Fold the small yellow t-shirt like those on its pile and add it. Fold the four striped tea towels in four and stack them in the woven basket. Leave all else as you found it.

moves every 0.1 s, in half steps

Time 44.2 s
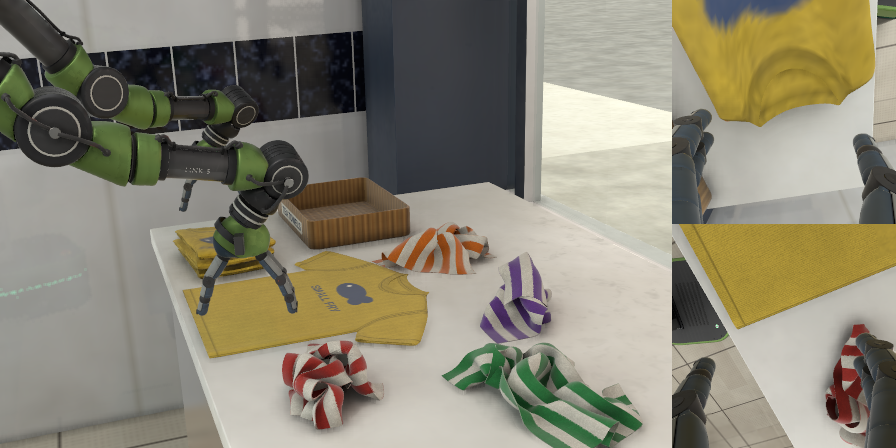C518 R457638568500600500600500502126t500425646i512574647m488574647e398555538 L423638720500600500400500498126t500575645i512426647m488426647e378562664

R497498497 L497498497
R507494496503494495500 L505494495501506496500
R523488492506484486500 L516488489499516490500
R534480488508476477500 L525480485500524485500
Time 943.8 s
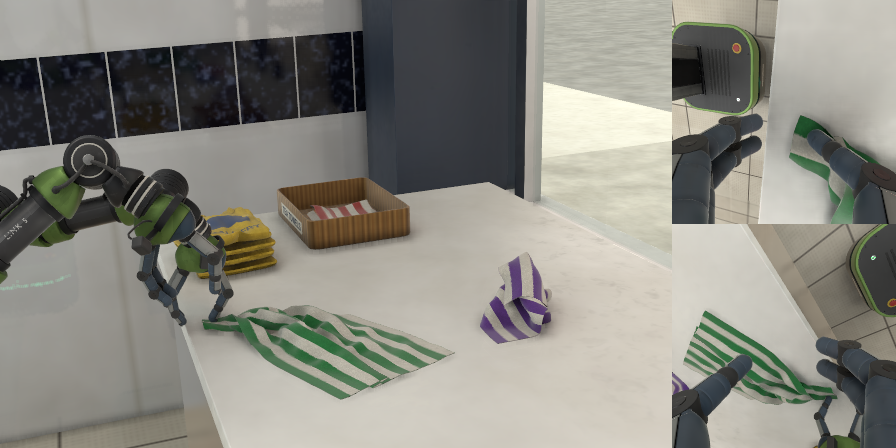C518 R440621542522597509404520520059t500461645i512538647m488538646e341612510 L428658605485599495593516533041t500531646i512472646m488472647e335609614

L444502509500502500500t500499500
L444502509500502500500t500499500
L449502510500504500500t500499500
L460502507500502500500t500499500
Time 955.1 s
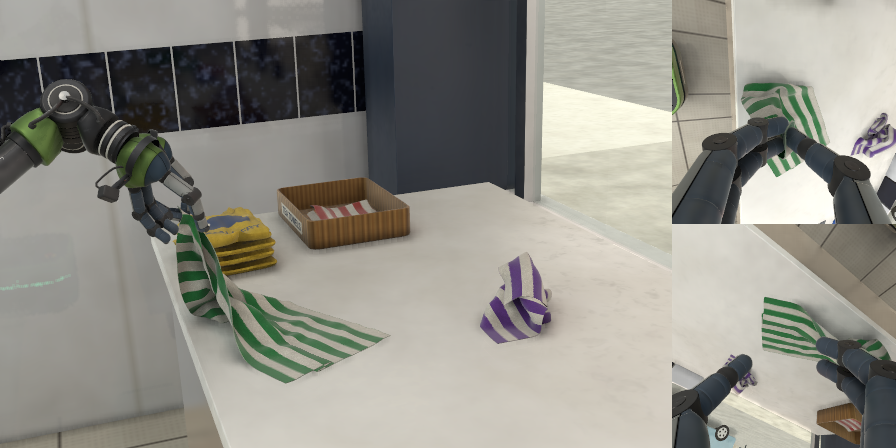C518 R438598552542590513422528556059t500461645i512538647m488538646e339587505 L425608609541591512586457527000t500508646i512495646m488495648e307588619

R498440499e500442500 L496440501e500442500
R498442499e500442500 L498442501e500442500
R498442499e500442500 L498442499e500442500
R498442501e500442500 L498442499e500442500
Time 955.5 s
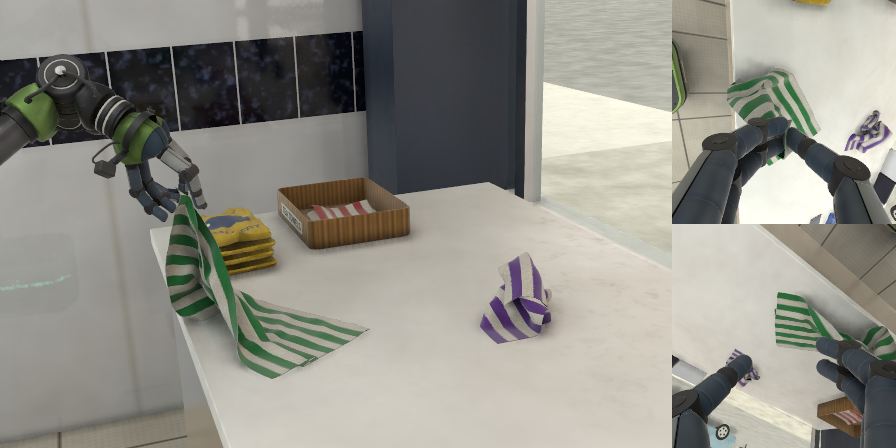C518 R438589552542590513422528556059t500461645i512538647m488538646e339578505 L425599610541591512586458527000t500507646i512495645m488495648e307579619

R496440501e502442499 L498440499e500442500
R496444501e500442500 L498444499e500442500
R496452499e497442497 L498452501e498442501
R498468499e495454497 L498466501e498454501
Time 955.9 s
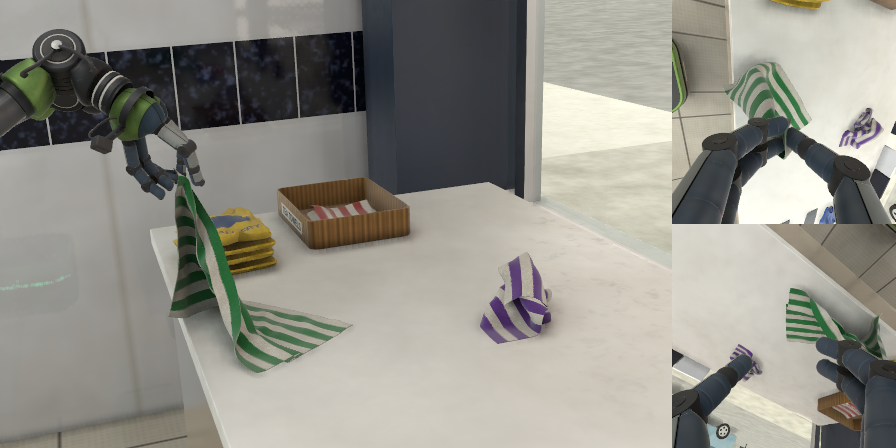C518 R437580552542590513422528556059t500461645i512538647m488538646e339569505 L425590609541591512586458527000t500507646i512496645m488495648e307570619

R498482499
hold
hold
hold
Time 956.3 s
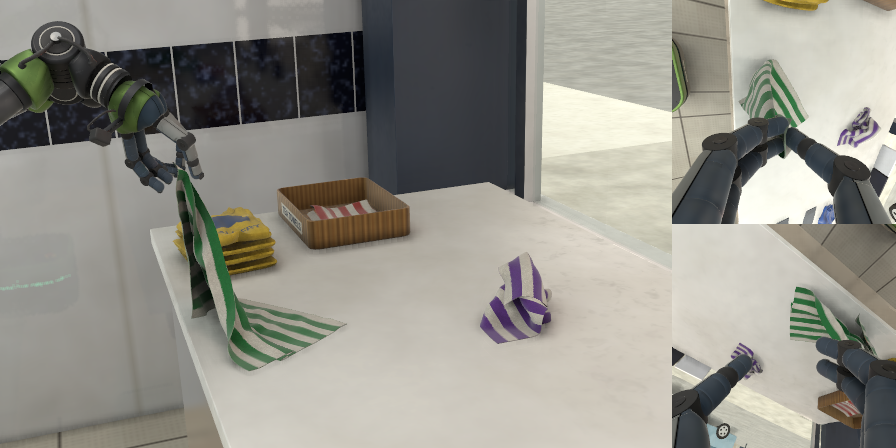C518 R437578552542590513422528556059t500461645i512538647m488538646e338566504 L425588610541591512586458527000t500507646i512496645m488495648e306567619

hold
hold
R496502501500502500500t500499500i500501500 L499496498
R491526507503504497500t500495500i500505500m500505500 L511482501
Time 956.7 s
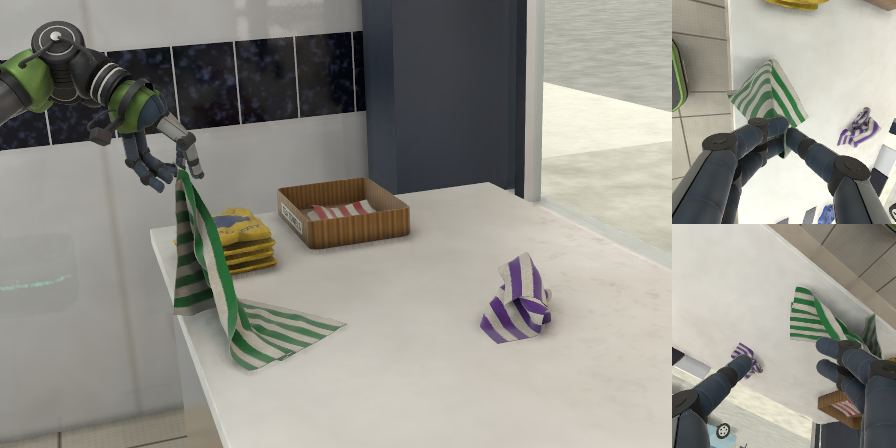C518 R438578552542590513422528556059t500461645i512538647m488538646e338566504 L425588610541591512586458527000t500507646i512496645m488495648e306567619

R487552512505508495500 L526468503
R484576517507510494500 L539454506499498498500
R483586519509512493500t500498500 L545450506499496498500
R481590520509512493500 L547448505
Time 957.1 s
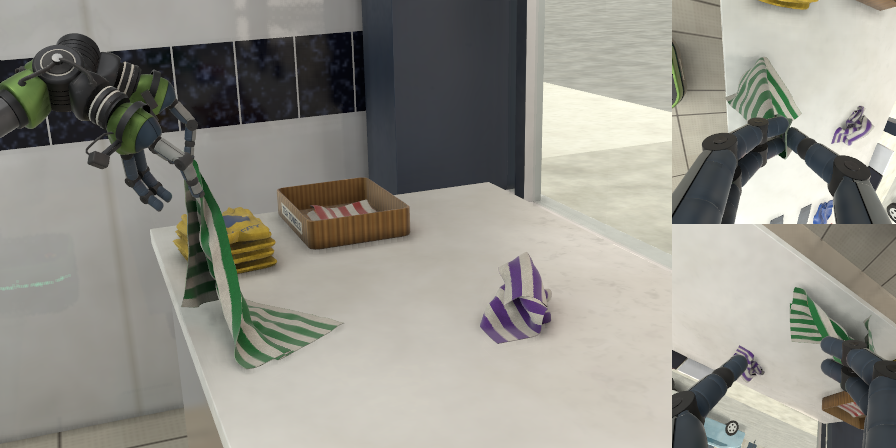C518 R436588554545588514425528560068t500457645i512542647m488542646e336565501 L430583610541590512586457528000t500507646i512496645m488495648e312567617

R481590520510512491500i500501500 L547446505499496498500
R479590521510512491500 L548446507
R477590523510510491500 L548446507499496498500
R477586529510510491500 L546448508
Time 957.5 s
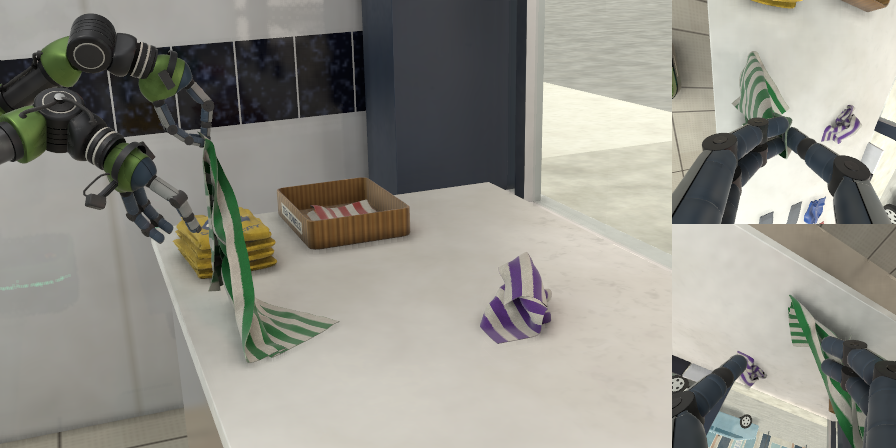C518 R433602558550585515431528567069t500456645i512543647m488542646e335565497 L438575611541590513585457530000t500507646i512496645m488495648e322566615

R475582536510510491500 L546446508499496498500
R475580543510510491500 L546448510
R473580545510510491500 L548446509498496499500
R471580546510510491500 L546448510
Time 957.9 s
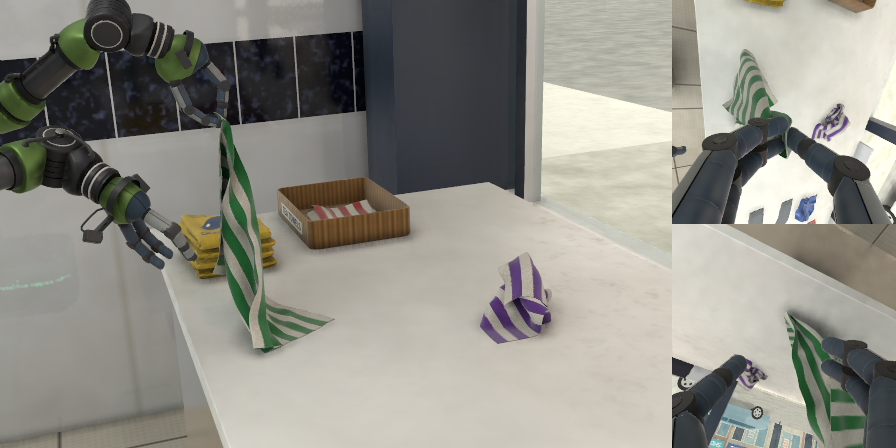C518 R430615564555582516436528572069t500456645i512543647m488542646e338565497 L446567613541590513584456531000t500507646i512496645m488495648e332565613

R472576541510508493500 L544448510498496499500
R480554531509506493500 L531462508
hold
hold
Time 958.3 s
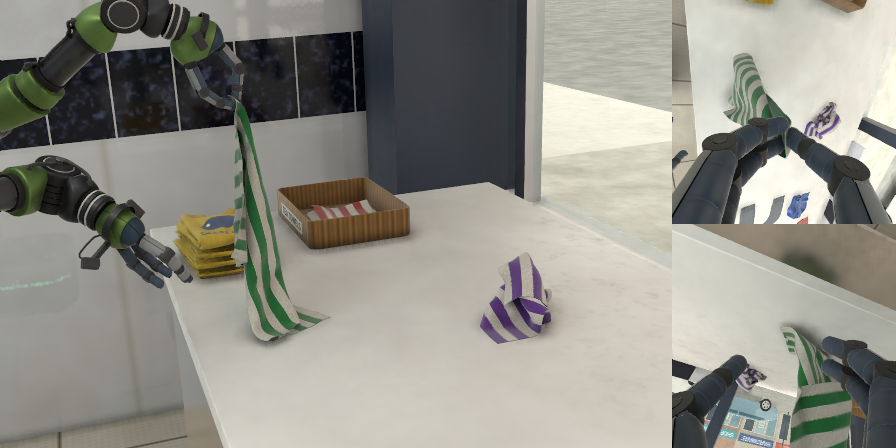C518 R427625569559579518440527575069t500456645i512543647m488542646e342566500 L452561614541590513584457533000t500507646i512496645m488495648e341563613

hold
hold
hold
hold
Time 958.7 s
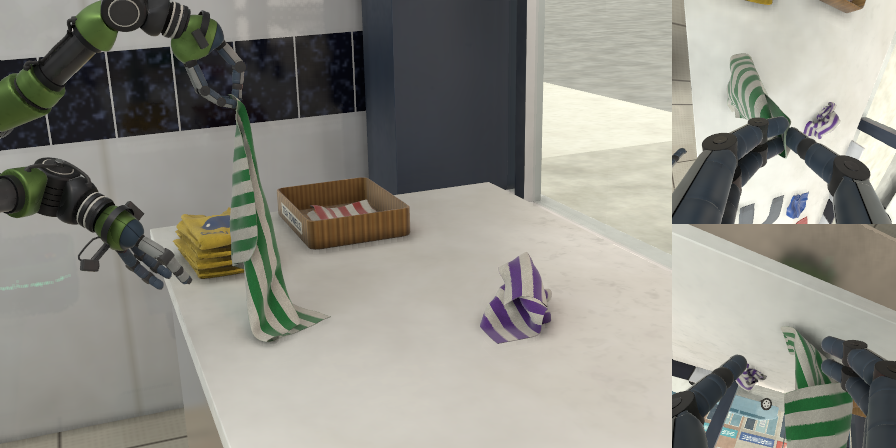C518 R427625569559579518440527576069t500456645i512543647m488542646e342566500 L452560614542590513584456533000t500507646i512496645m488495648e341562613

hold
hold
hold
hold
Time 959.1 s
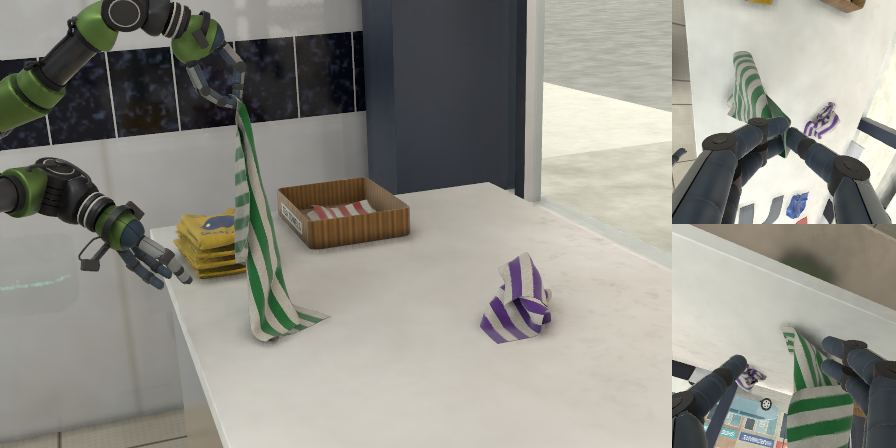C518 R427625569559579518440527576069t500456645i512543647m488542646e342566500 L452560614542590513584456533000t500507646i512496645m488495648e341562613

hold
hold
hold
hold
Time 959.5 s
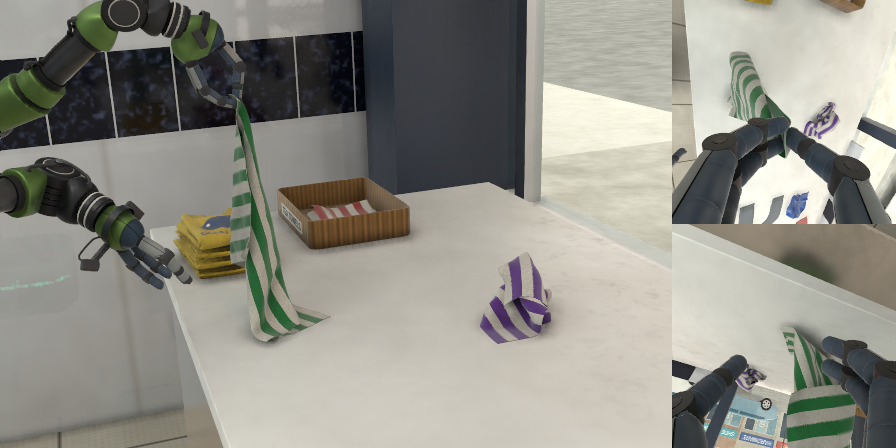C518 R427625569559579518440527576069t500456645i512543647m488542646e342566500 L452560614542590513584456533000t500507646i512496645m488495648e341562613

hold
hold
hold
hold
